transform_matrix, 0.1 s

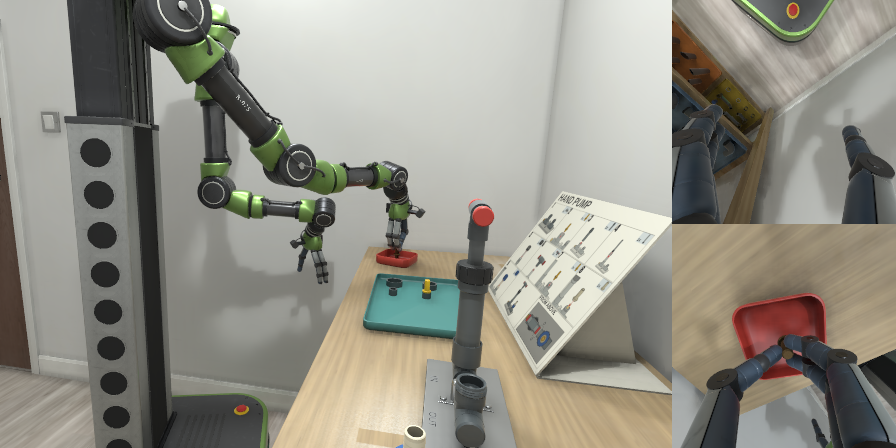R 647 132 816, 0 0 -100, -67 -74 0, 1, tips 0 -10 145, 12 9 146, -12 9 146. L 379 253 688, 0 0 -100, -50 87 0, 126, tips 0 75 145, 12 -74 147, -12 -74 147. Camera 306 -1046 1103, 12 98 -18, 99 -11 3
right matrix: 0.738 -0.675 -0.003 0.647 -0.675 -0.738 -0.004 0.132 0.001 0.005 -1.000 0.816; gripper: 0.001; thumb: 0.000 -0.010 0.145; index: 0.012 0.009 0.146; middle: -0.012 0.009 0.146
left matrix: -0.867 -0.498 -0.004 0.379 -0.498 0.867 -0.001 0.253 0.004 0.001 -1.000 0.688; gripper: 0.126; thumb: 0.000 0.075 0.145; index: 0.012 -0.074 0.147; middle: -0.012 -0.074 0.147

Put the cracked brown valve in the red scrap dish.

right matrix: 0.738 -0.675 -0.001 0.647 -0.675 -0.738 -0.004 0.132 0.002 0.004 -1.000 0.807; gripper: 0.000; thumb: 0.000 -0.007 0.144; index: 0.012 0.007 0.145; middle: -0.012 0.006 0.145
left matrix: -0.867 -0.498 -0.004 0.379 -0.498 0.867 0.000 0.253 0.004 0.002 -1.000 0.687
